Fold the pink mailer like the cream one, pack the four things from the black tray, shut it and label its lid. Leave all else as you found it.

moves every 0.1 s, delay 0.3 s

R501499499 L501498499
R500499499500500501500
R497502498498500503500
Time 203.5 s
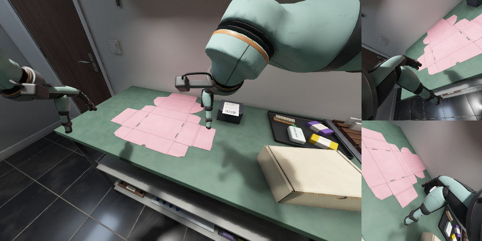C539 R522549319500600500504500600081t513490603i518589604m503590605e593503273 L434550318500600500496500400080t513510603i518411604m503410605e378533252 E503524

R492507498495501507500
R485513498492502512500e497511510
R478518497489503516500e497514512
R472520496486505521500e499521515
R466521494481508527500e498526517
R461520493476511532500e498533519
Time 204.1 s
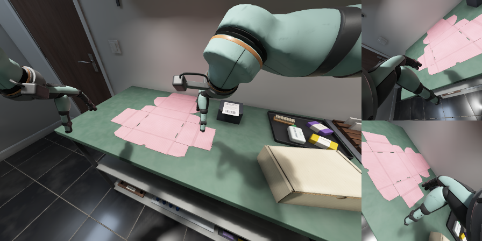C539 R515554319486599490505511599081t513490603i518589604m503590605e592508277 L434550318500600500496500400080t513510603i518411604m503410605e378533252 E503524

R458516493471515536500e499538520
R456507495465519540500e500544518
R457494497460521543500e500548516
R462480501456523545500e501547512
R472465508454523546500e502545508
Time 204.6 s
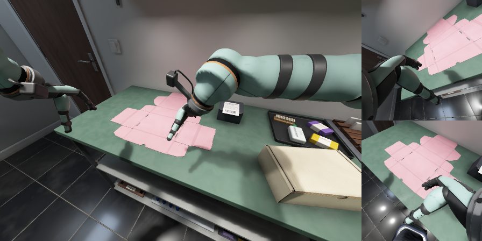C539 R495563315439570463507551586081t513490603i518589604m503590605e591520284 L434550317500600500496500400080t513510603i518411604m503410605e378533252 E503524

R485453516455522546500e504541504
R499445524455521545500e505536501
R512444531455520544500e504533500
R525450538455520542500e504532498
R537462544453520540500
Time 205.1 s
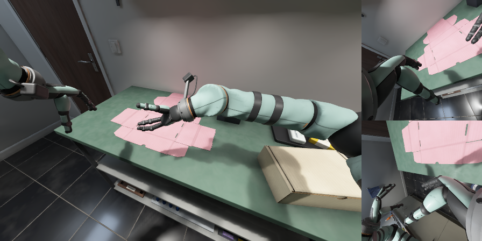C539 R475543320408461488460590518081t513490603i518589604m503590605e592546290 L434550317500600500496500400080t513510603i518411604m503410605e378533251 E503524

R545479547451520537500
R550498546449520534500e505529495
R551515542448518530500e505530494
R550532535448516526500e505527493
R548544525448514522500e507523491
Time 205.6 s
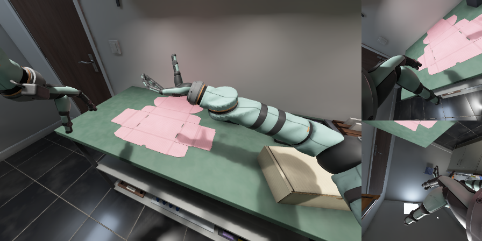C539 R491524344457434562411542484081t513490603i518589604m503590605e595557289 L434551318500600500496500400080t513510603i518411604m503410605e378533252 E503524

R546551513449512519500e508520490
R543553503451510516500e510517490
R539552494454508512500e510513490
R539552487456506510500e511512489
R506500501499500501500
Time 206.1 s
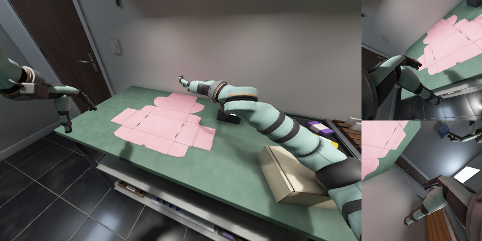C539 R519546363498513599401486500081t513490603i518589604m503590605e599570284 L434550317500600500496500400080t513510603i518411604m503410605e378533251 E503524

hold
hold
hold
hold
R504499499
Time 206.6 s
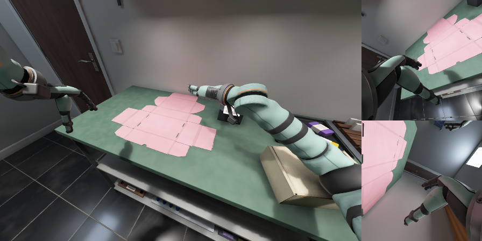C539 R526553363500534594402480507081t513490603i518589604m503590605e603572282 L435551318501600500496500400080t513510603i518411604m503410605e380533252 E503524

Re501494501
Re503491501
hold
hold
hold
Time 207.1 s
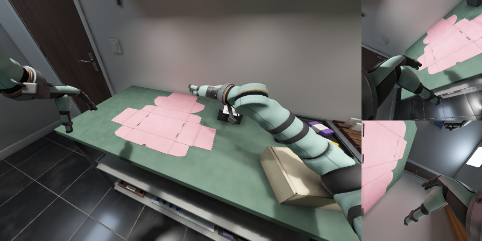C539 R526553363500534594402480508081t513490603i518589604m503590605e603571282 L435550318500600500496500400080t513510603i518411604m503410605e379533252 E503524

hold
hold
R501497499 L502497499
R501491498e500491499 L501492498e501495500
R501485497501500500500e500482496 L500485497501500500500e501486498
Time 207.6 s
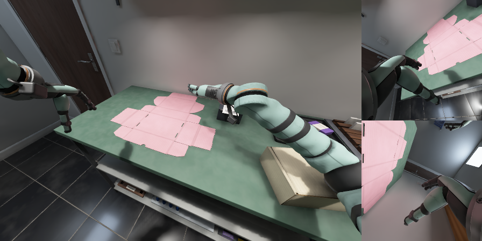C539 R525552362500534594402480508081t513490603i518589604m503590605e603569282 L434550317500600500496500400080t513510603i518411604m503410605e378533251 E503524

R501479496e500475493 L500479496e501480497
R500475496e498471493 L501476496e502478499
R500472497e497468494 L501472498e503478501
R501475499e498469494 L501474500e503479501
R501479500500500500500e498473494 L501479500e502480500
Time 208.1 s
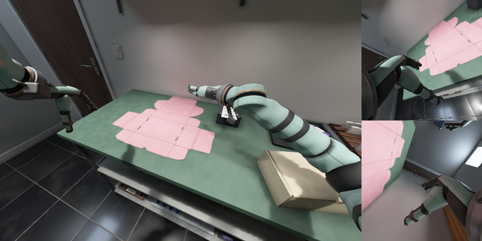C538 R525552365500533594402480507081t513490603i518589604m503590605e603567284 L434550320500600501496501400080t513510603i518411604m503410605e378533253 E503524

R501482500e497476494 L501482500e502481499
R501481499e497476494 L501481499e502481499
R500480499e497475495 L501479498e502481499
R500481499e497476495 L501480499e502482500
R501481499e497477495 L500481500e502482500
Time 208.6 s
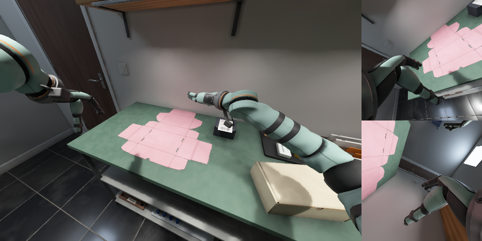C534 R525554374500533594402480507081t513490603i518589604m503590605e602564288 L435552329500600500496501400080t513510603i518411604m503410605e380534260 E503524

R501481499e497476495 L500481500e502481499
R500480499e497475496 L501479499e502480499
R500481499e497477496 L501480499e502481500
R501482499e497477496 L501482499e502482500
R501482499e497476496 L501481500e502481500
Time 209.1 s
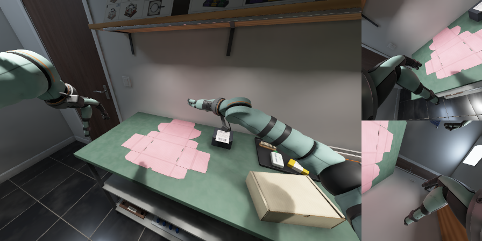C531 R526556381500533594402480507081t513490603i518589604m503590605e601564292 L435554336500600500496500400080t513510603i518411604m503410605e381536266 E503524

R501482500499500500500e497476496 L501481500e502480500
R501485500e497478496 L501485500e502481499
R501492499e498484497 L501491500500500500500e501487500
Le501495501
hold
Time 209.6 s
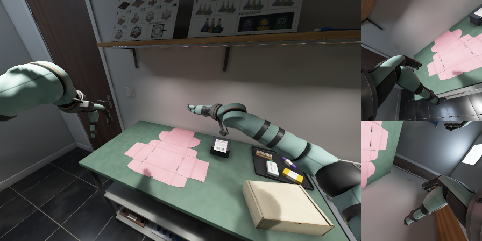C529 R526559387500534594402480507081t513490603i518589604m503590605e600564296 L435557342500600501496501400080t513510603i518411604m503410605e382537270 E503524

R501499500 L500498499500500500500
hold
L501497498
hold
B501506497
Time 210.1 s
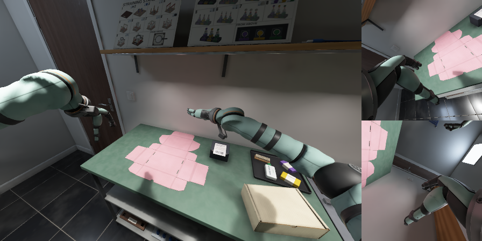C528 R526562388500534594402480508081t513490603i518589604m503590605e600565296 L435559343500600500496500400080t513510603i518411604m503410605e382539271 E503524

B504515492
B507525486
B509534481
B511542477
B513549474
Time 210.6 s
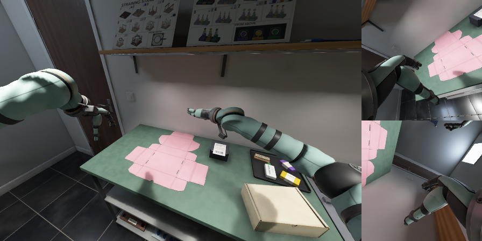C528 R526562388500534594402480507081t513490603i518589604m503590605e598565297 L435559343500600500496500400080t513510603i518411604m503410605e380539272 E503524

B515555471
B517559468
B518562466
B518564465
B518563466
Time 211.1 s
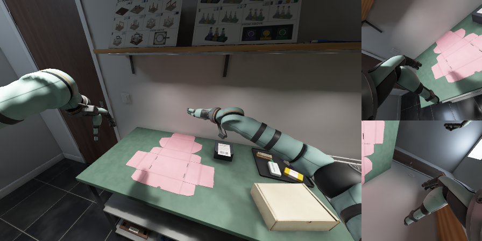C528 R526562388500534594402480507081t513490603i518589604m503590605e600565297 L435559343500600500496500400080t513510603i518411604m503410605e382539272 E503524

B517561467
B516558469
B514553471
B513546475
B511539479
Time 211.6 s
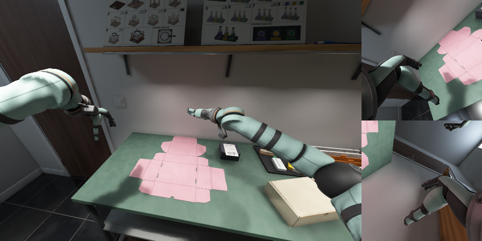C528 R526562388500534594402480507081t513490603i518589604m503590605e601565296 L435559343500600500496500400080t513510603i518411604m503410605e383539271 E503524

B508531483
B505522488
B503512494
hold
hold
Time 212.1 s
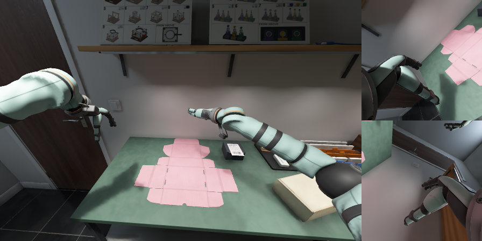C528 R527562388500534594402480508081t513490603i518589604m503590605e602565295 L436559343501600500496500400080t513510603i518411604m503410605e383538271 E503524

hold
hold
hold
hold
hold
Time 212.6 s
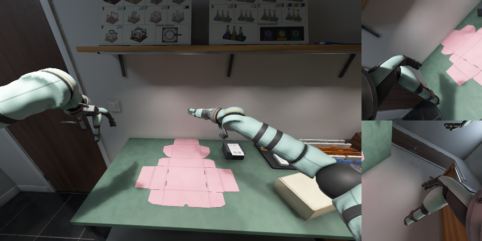C528 R526562388500534594402480508081t513490603i518589604m503590605e600565297 L435559343500600500496500400080t513510603i518411604m503410605e381539272 E503524

hold
R502498498
hold
E496507
E482529
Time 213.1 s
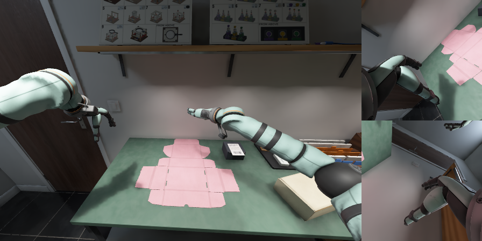C528 R526562388500534594402480508081t513490603i518589604m503590605e601565296 L435559343500600500496500400080t513510603i518411604m503410605e382539271 E503524

E464558
E450579
E450579
E465557
hold
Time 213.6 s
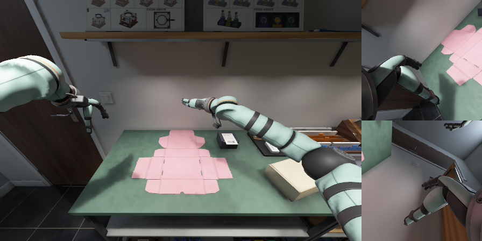C537 R511558390492534594402480498081t513490603i518589604m503590605e594562306 L425556337500600500505500400080t513510603i518411604m503410605e379535261 E497533

hold
hold
hold
hold
hold
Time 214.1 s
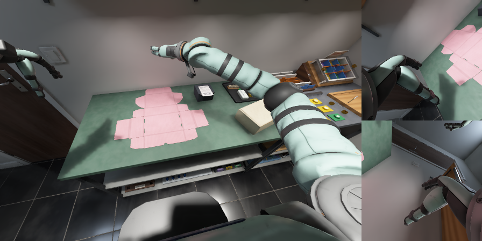C551 R486553392478534591403480484081t513490603i518589604m503590605e581557321 L409551327500600500520500402080t513510603i518411604m503410605e375530244 E489547

hold
Lm500503500
Li498500500m500520498
Li496500500m500543484
Li496500500m501546463
Li497500500m502529463
Lm501511477
hold
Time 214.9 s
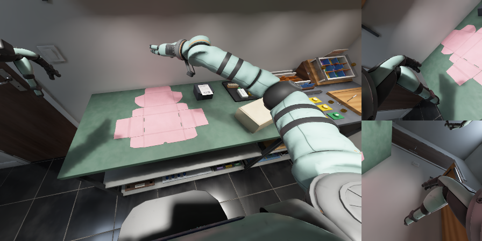C551 R486553392478534591403480484081t513490603i518589604m503590605e581557321 L409551327500600500520500402070t513510603i515411604m503444597e375530244 E489547

Lm500501495
hold
Rm500497500
Ri498500500m500480498
Ri496500500m500457484
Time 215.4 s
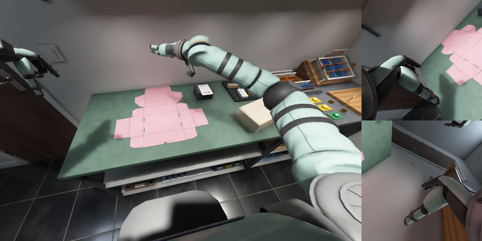C551 R486553392478534591403480484081t513490603i518589604m503590605e581557321 L409551327500600500520500402060t513511603i513411604m505464564e375530244 E489547

Ri496500500m501454463
Ri497500500m502471463
Rm501489477
hold
Rm500499495
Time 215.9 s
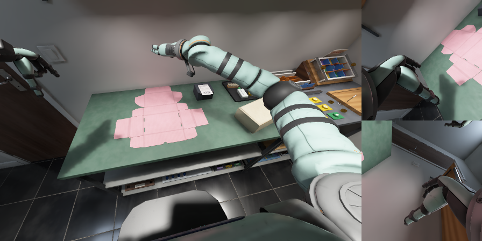C551 R486553392478534591403480484066t513490603i514589604m504547589e581557321 L409551327500600500520500402060t513511603i513411604m505463562e375530244 E489547

R502499498t500501500i500499500 L501499499t500499500i500501500
R506509494495500500500t500507501i500493501 L505510500501505500500t500493501i500507501
R512521488490500500500t500510499i500489496 L511523502502511499500t500490499i500511496
R515527485487499499500t500512494i500485489 L513528503502514499500t500488494i500515489
R516529485486499499500t500513487i500489487 L514530503502515499500t500487487i500511487
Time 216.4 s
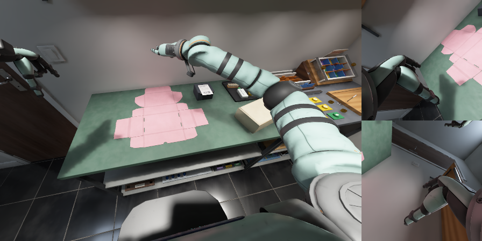C551 R487554392478535591403480484059t513490603i513588604m505537563e582557321 L410552327500600500519500402059t513510603i513412604m505463562e375531244 E489547

R516529485487499500500t501511494i500497500 L513530503503514499500t501489494i500503500
R515528485487499500500t499499498i499501499 L513530503503514499500t499501498i499499499
R515528485486499499500t499500497i500499497 L513530503502515499500t499500497i500501497
R515529485486499499500t499501499i500497499 L513530503502515498500t499499499i500503499
R515529486486500499500t500511498i501490499m501500498 L512530503502514498500t500489498i501510499m500500498
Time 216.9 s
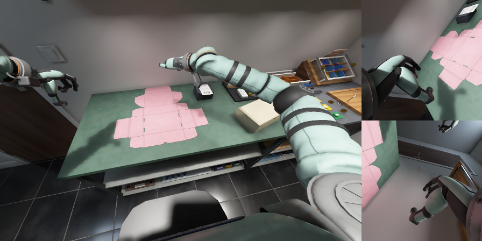C551 R494569385477554581403478488033t514508595i513571595m505537562e589559318 L415567329502600504495504400033t514492595i513429595m505463562e373539243 E489547

R515528486486500499500t500500498i500500498m501500500 L512530503502514499500t500500498i500500498m501500500
R514529485486499499500t500501500i500500499 L513530503503514499500t500499500i500500499
R515528485487499500500t500495500i500503498m500500501 L513530503503514499500t500505500i500497498m500500501
R515529485487499500500t500498498i500502499 L513530503502514499500t500502498i500498499
R515529486486499499500i500502498 L513530503502514499500i500498498
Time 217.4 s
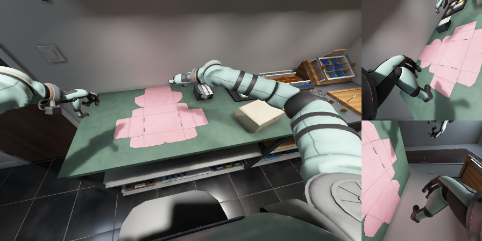C551 R503588376478575562403477493028t513512593i513566593m506537562e598560314 L423586332506600507465509407027t513488593i513434593m505463561e373553245 E489547

R515529486486500499500 L512530503503514499500
R514529486486500499500 L512529503503515499500
R514529486486499499500 L513529503502515499500
R515529486487499499500 L513530503502514499500
R515529486487499499500 L513530503503514499500
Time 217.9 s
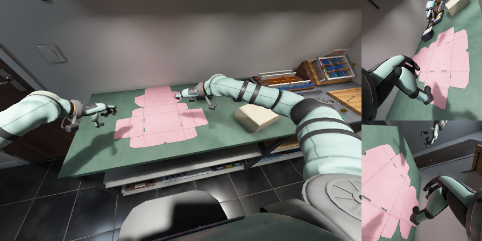C551 R510604368478588542403476498032t513509591i513569591m506537562e602564310 L429602334510599509444513419031t513491591i513431591m505463562e375564248 E489547

R515530486486499500500 L512530503503514499500
R514530486487500500500 L512530503503514499500
R513530487488500499500 L512531503502514499500
R510529490490499499500 L510532503502512500500
R507529492493499499500 L508533502502510500500
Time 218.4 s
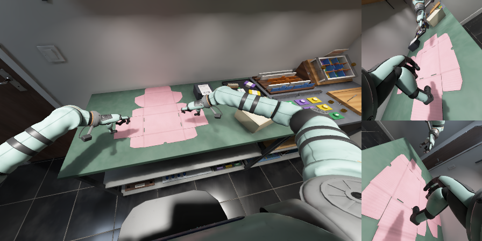C551 R519624360478596515403477503032t513509591i513570591m506537562e604573306 L437622336516598510422518440031t513491591i513430591m505463562e383581254 E489547

R505528495496500499500 L505532500501506500500
R502527498 L502530499
R500521498 L500522499
R500512498 L500512499
R500507499 L500507499
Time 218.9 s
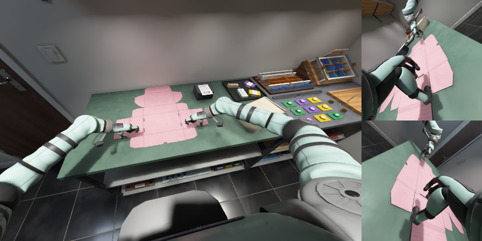C551 R523641355479598501402479505032t513509591i513570591m506537562e601582304 L441641338519598509413521456031t513491591i513430591m505463562e392592257 E489547

R500504500 L500505499
R500502499 L500502499
hold
hold
R497500500e498499502 L502501501
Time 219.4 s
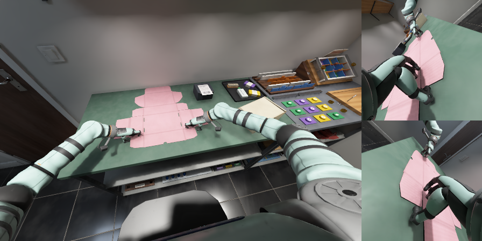C551 R523647356480598501402480505031t513509591i513570591m506537562e599585304 L441647338518598509413521456031t512491591i513430591m505463562e394594258 E489547

R494499499e497499503 L505500501
R493499498e497500502 L506500501
R495499496 L506500499
R498499491500500501500 L506500492
R501500483 L507500484
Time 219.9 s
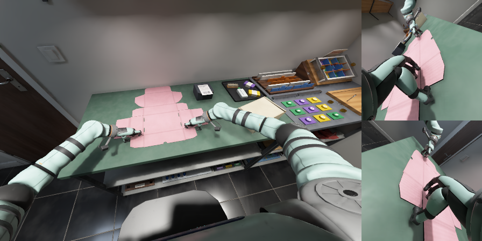C551 R522646355480598501402480506032t513509591i513570591m506537562e598584305 L442647339518598509413520456031t513491591i513430591m505463562e394594258 E489547

R503500473 L508500474t503499499
R505500466t503502499 L509500466t504499499
R506500463t504502499 L509500464
R505500463 L510500464t504498499
R505500463t504502499e517493488 L510500464
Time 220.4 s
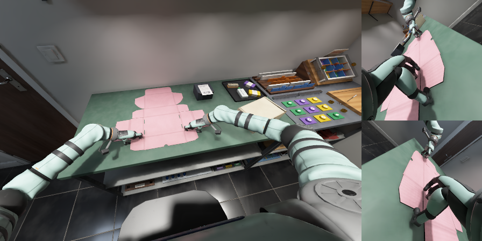C551 R523646347480598502402480505033t510508591i513570591m506537562e606583300 L445647330517598509413520456032t510492591i513430591m505463562e390594250 E489547

R505500464 L510500466t504498499
R503499471 L509500472
R501499478t504502499 L507500480t504498499
R499500487 L505500489
Rt503503499 Lt504497499
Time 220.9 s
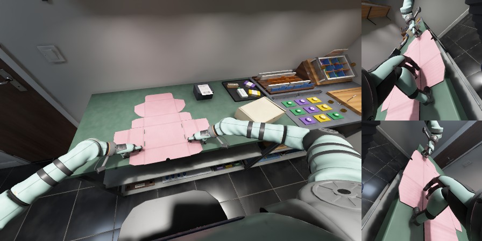C551 R527646329480598502402480505032t512508591i513570591m506537562e615579293 L449647312517598509413520456032t512492591i513430591m505463562e384593237 E489547

hold
hold
R498499497499494502500 L505500497501506497500
R499499495499488504500t503503499 L506499496501512495500
R499499495500485506500t503503499 L505499496501514495500
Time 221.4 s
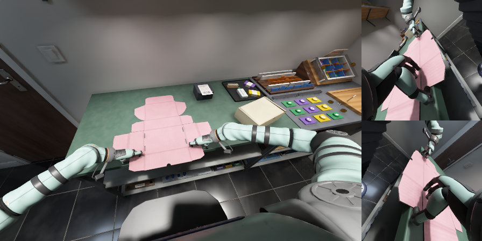C551 R528646325480598501402480505032t513508591i513570591m506537562e616578292 L449647309517598509412520456032t513491591i513430591m505463562e384593236 E489547

R498498495500486506500 L505499497502514494500t503497499
R498494496499492508500 L505495498503508491500
R497489497498497511500t501503499 L505490498503503489500
R495483498498499512500t499504498 L506483499503500488500t499496498
R493479497498500512500t497503499i500498500 L507479499503500488500t497497499i500502500
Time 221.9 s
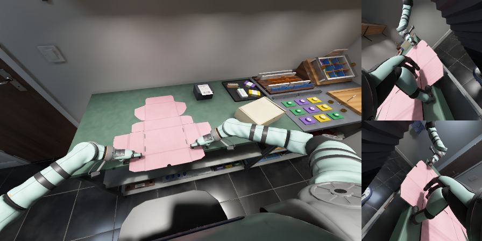C551 R528645323471596495406471484033t516508591i513570591m506537562e615583290 L450645307529595507407530477032t516492591i513430591m505463562e385594237 E489547

R489477496498500513500t497506499i500496500 L511477500503500488500t497494499i500504500
R485477495498500513500t498511499i501492499m500500497 L516477502502500488500t497489499i501508499m500500498
R480480495498500511500t498513499i501491498 L520479504502500489500t498489499i501508498m500500497
R475485495498500508500t499510499i501495499e492508504 L525485505502500491500t499491499i501504499
R470495494498500505500t500509499i501495500m500500497e488509508 L529495507t499493499i500502500m500500497
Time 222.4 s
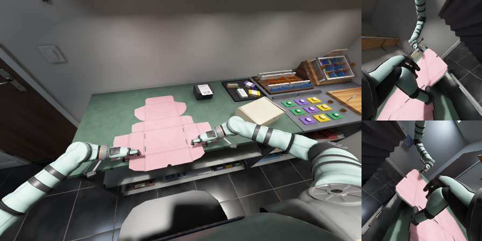C551 R525634323452587492414451485030t514509591i513565591m506537561e617586287 L454634308547587512415549479030t515492591i513435591m505463562e386596235 E489547

R471500494500500502500t500506499 L529499507t500495499i500502500
R471503493501500496500t500505499i500496500m500500497 L530503505499500504500t500496499i500503500m500500498
R471506491502500489500t501502499i500499500 L530507503498500511500t500498500i500501501
R473512492503500486500t501502500i500499500m499500500 L527513503497500514500t500498500i500502501
R476518494503500485500t501502500i500499500m500500501 L523517504497500514500t501498500i500502500m500500501
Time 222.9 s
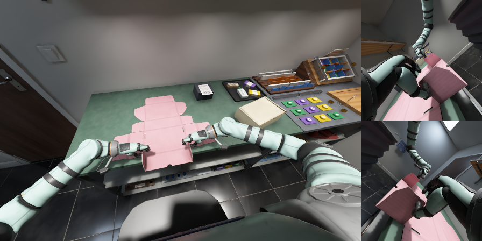C551 R510631319448585491416447486014t513521590i515557590m506537557e610589291 L469632311551585512418553480016t513481590i514441590m505463557e391600240 E489547

R482519496502500486500t500503500i500497500m500500502 L518518504497500513500t501497500i500503500
R487517497502500489500t500498501i500502501m500500505e479489521 L513518502497500512500t501496499i501504499
R493513498502500493500m500500505 L508513500498500508500t501495499i501504499
R497508498501500496500t500496501m500500504 L504507499t500502501i499498501m500500504
Rt500497501i499502501 L503503499500500501500t500504502i499495502
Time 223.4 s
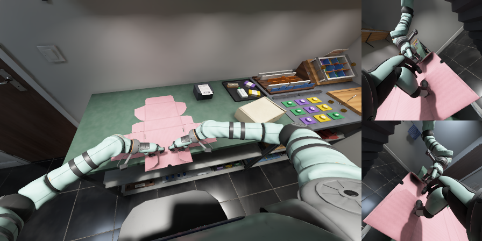C551 R499641317469595494406469484010t514524589i515555590m505537558e601583303 L479641313530595507408531477012t514478589i514443590m505463558e395598252 E489547

Rt500498501i499503501 Li499493502m500501503
Ri499504501 Lt500503502i499493502m500500502
Ri499505501 Li499493501
R498497499t500498501i499508501 L501497499t500505502i499491501
R500487499t500497500 L500487499i499490500
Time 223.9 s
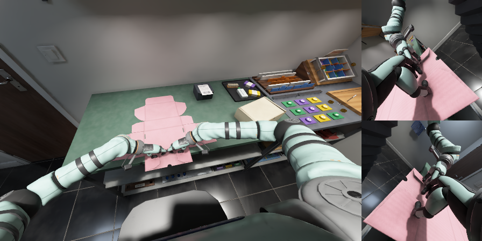C551 R498644317474596495405473484013t514520591i515555591m505536562e597582307 L480644313526596506406527477011t514478590i515446591m505464562e397599255 E489547

R504475500i499508500 L497474498i499491500
R512466502t500495500i499510499 L488465497t500506499i499489499
R522462505t499496500 L477462496t499505499i499493499
R529466513t499495500 L468466501t499505499i500497500
R530474523500500499500i500501500 L463474509500499500500
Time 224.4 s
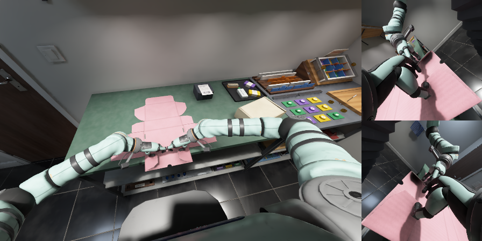C551 R501635317474596495405474484021t514517591i513564592m505537562e601576307 L478635312526596506406526477022t514484592i513435592m505464563e393594256 E489547

R525487534500502499500t499497499i500501500 L464487520500497501500t499502500
R518498541500505499500t499498500 L467498530499496501500
R512506544500506499500t500498500 L471506536499495501500t500501500
R508511545500506499500i500501500e486507509 L475511538500493502500t500501500i500499500
R507513544501507498500 L477512539500493502500
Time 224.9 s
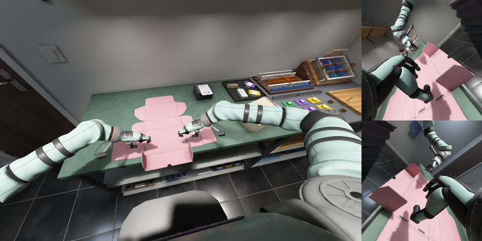C551 R515624333475597496404475487029t513511591i513568591m505537562e608569305 L459625321524597507407525473028t513489591i513432592m505464563e385584255 E489547

R506513544501507498500t500499500 L477512538500493502500t500501500
R506512544501507498500 L477512538500493502500
R506513543501507498500i500501500 L478513537500493502500t500501500
R504516539501506498500 L481516534501494502500
R502519532501504499500 L485519529501496502500
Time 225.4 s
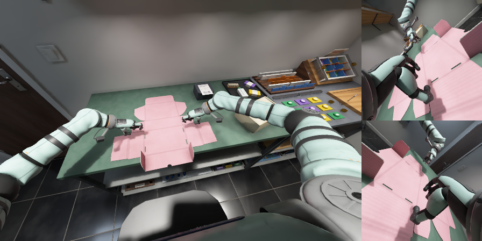C551 R519631358477597499403477499031t513509591i513569591m505537562e598574309 L445632342521597508410523462030t513490591i513431592m505464563e392585264 E489547

R500522522501503499500 L490522520
R499523513 L496523512
R499514506 L499514505501499501500
L500504500
hold
